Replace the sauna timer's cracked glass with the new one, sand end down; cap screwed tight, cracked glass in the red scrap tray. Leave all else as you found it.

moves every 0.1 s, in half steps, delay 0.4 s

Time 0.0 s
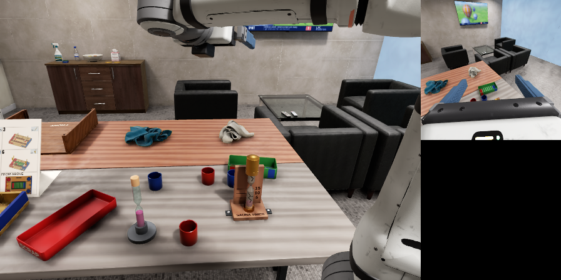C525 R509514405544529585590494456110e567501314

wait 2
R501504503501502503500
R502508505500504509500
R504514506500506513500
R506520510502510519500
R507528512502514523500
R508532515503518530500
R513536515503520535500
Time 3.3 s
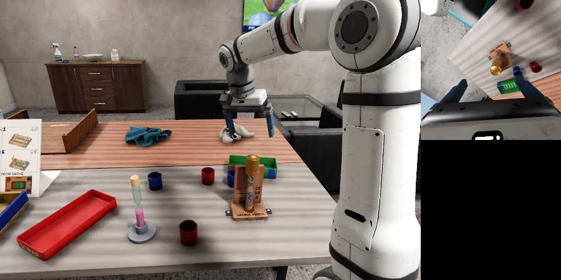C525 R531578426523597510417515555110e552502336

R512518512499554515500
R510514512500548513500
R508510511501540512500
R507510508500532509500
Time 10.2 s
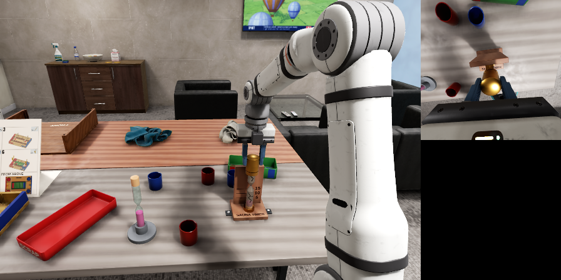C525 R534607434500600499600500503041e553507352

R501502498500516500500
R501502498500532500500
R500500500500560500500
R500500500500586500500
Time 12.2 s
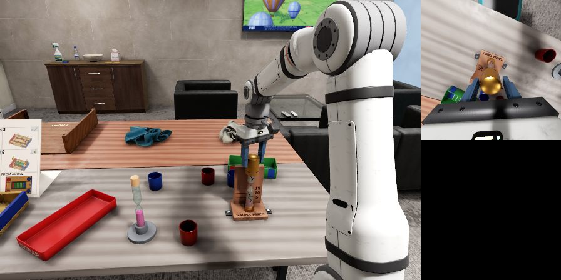C525 R534606434500600500408500460053e553507352

R501500498500612500500
R500500500500610500500
R499500502499610502500
R500500500499612502500
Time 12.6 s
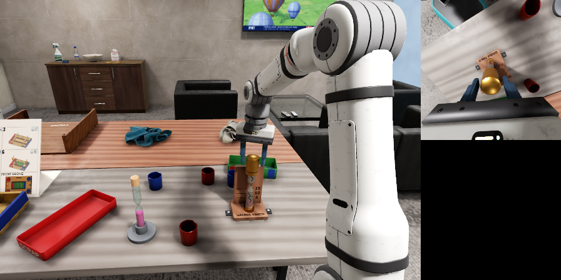C525 R534606434500600500408500539053e553507352

R500500500500612500500
R500500500500610500500
R500500500500610500500
R500500500500610500500
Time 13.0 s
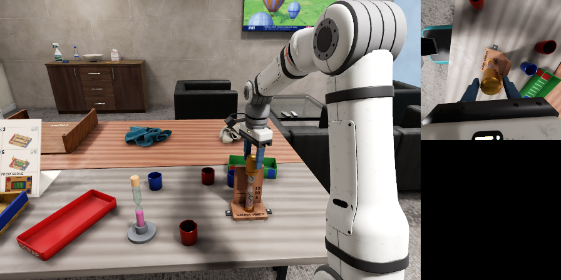C525 R534606434500600500466500594053e553507352

R500500500500606500500
R501500498502598501500
R501500498502574501500
R500498500500548500460
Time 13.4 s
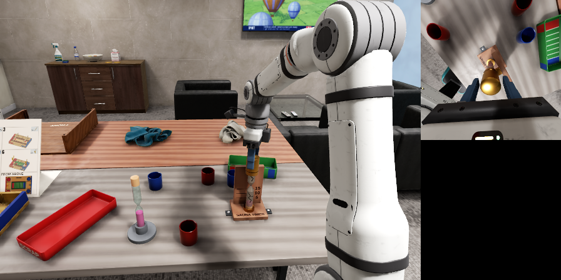C525 R534607434500600500545500589053e553507352

R499498502500526500460
R500500500500512500460
R501500498500506500460
R501500498500502500490
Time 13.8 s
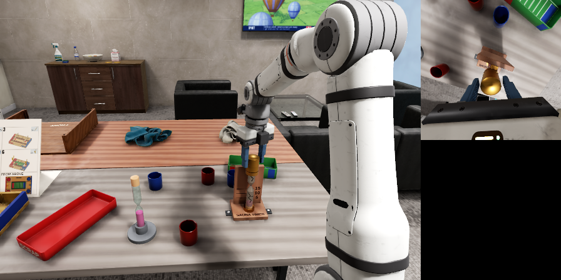C525 R534607433500600500589500546053e553507351

R501500498500486500490
R501500498500466500490
R501500498500438500500
R501500498500414500500
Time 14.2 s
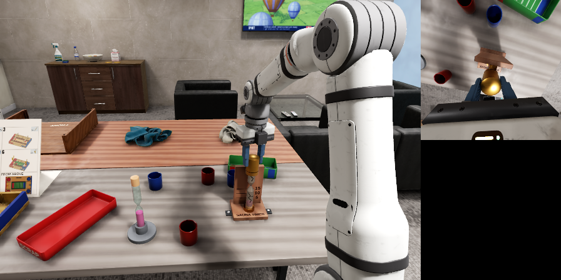C525 R534607434500600500593500537041e553507352

R501500498500398500500
R501500498500390500500
R502498501501386498500
R502498501501386498500
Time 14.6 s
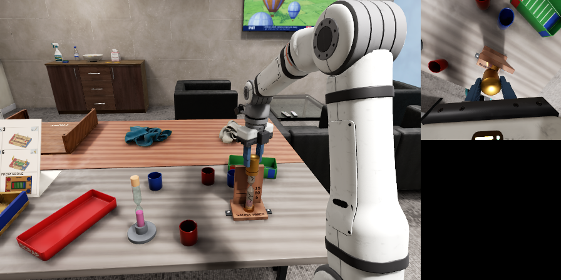C525 R534606434500600500576500565041e553507352

R502498501501388498500
R502498501501388498500
R502498501501388498500
R502498501501388498500
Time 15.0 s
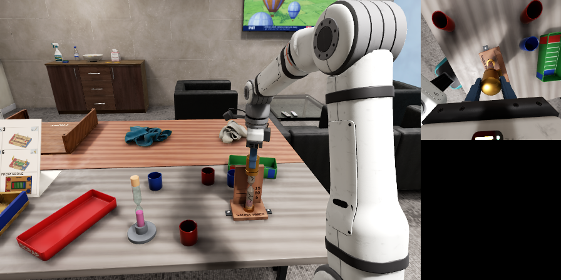C525 R534606434499600500506500600040e553507352

R502498501501388498500
R502498501503388499500
R501498503503388499500
R501498503503388499500
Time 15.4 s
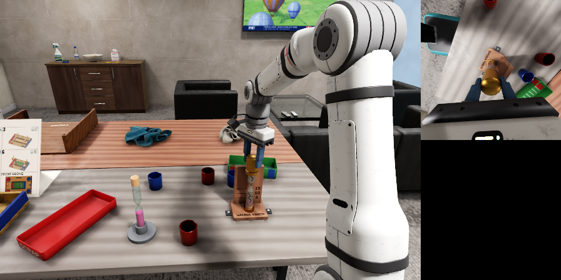C525 R534606433499600499431500573040e553507352

R501496503503388499500
R499496502503388499500
R499496502503388499500
R499496502503388499500
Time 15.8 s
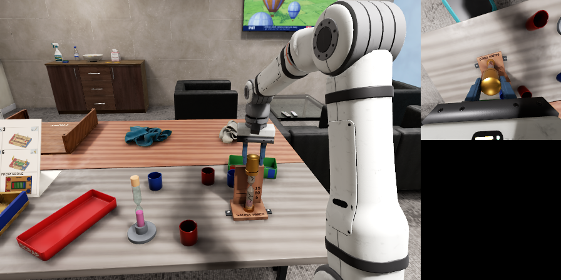C525 R534606433500600499400500499040e553507352

R499496502502388501500
R499496502502388501500
R499496502502388501500
R499496502502388501500
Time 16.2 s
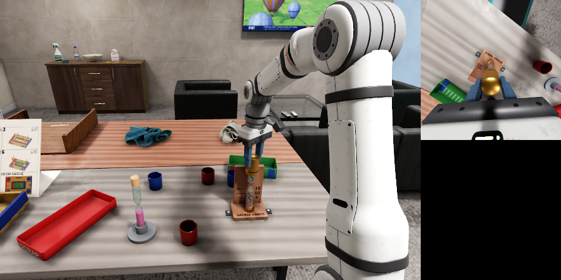C525 R534606433500600499432499426040e553507352

R500496500502388501500
R498496499502388501500
R498494499502388501500
R498494499501388503500
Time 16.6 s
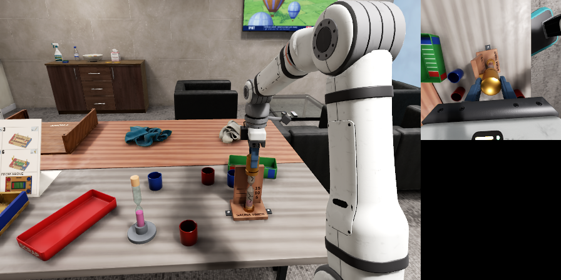C525 R534606434501600499508499400040e553507352

R500494500501392503500
R500494500500402500500
R500494500500426500500
R500494500499452502500
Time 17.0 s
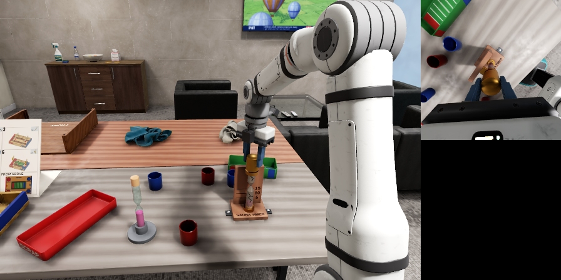C525 R534606434501600500578499438040e553507352

R500494500500476500500
hold
hold
R501494498500500500512
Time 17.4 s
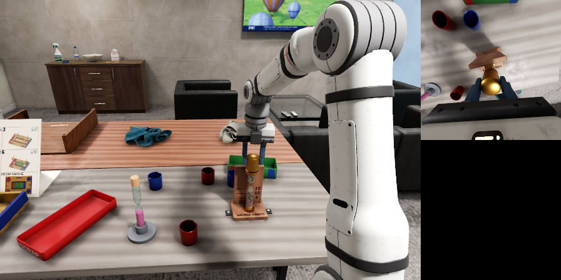C525 R534606434500600500600500496040e553507351

hold
hold
hold
hold
hold
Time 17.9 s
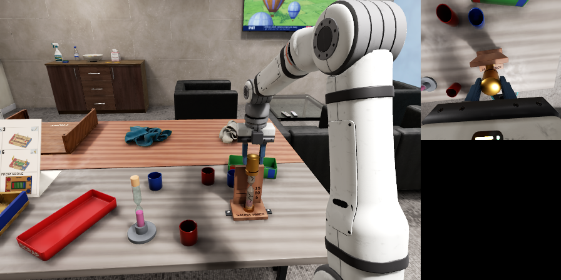C525 R534606434500600500600500503040e553507351

R500502500499502502500
R500500500499514502500
R500500500500532500500
R500500500500562500500
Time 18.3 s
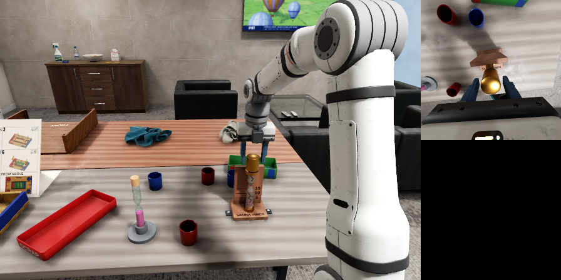C525 R534605434500600500600500503052e553506351

R500500500500586500500
R500500500500600500500
R498500499500608500500
R499500497500612500500
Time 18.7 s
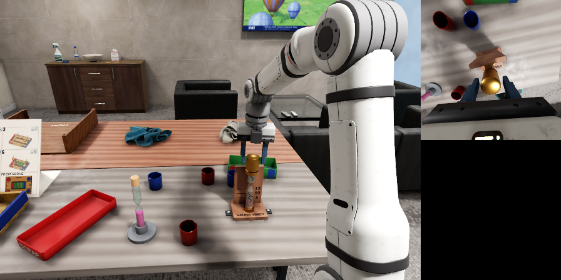C525 R534605434500600500599500486052e553506351

R500500500500612500500
R500500500500610500500
R500500500499610502500
R500500500499610502500
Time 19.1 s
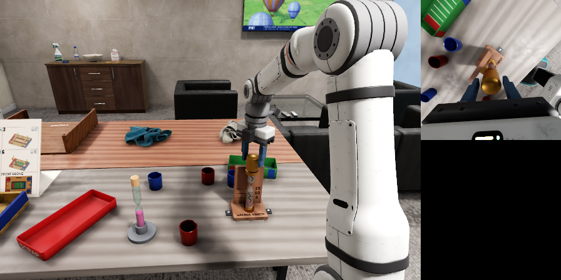C525 R534605434500600500563500422052e553507351

R502500501500612500500
R500500500500612500500
R501500498500612500500
R501500498500610500500
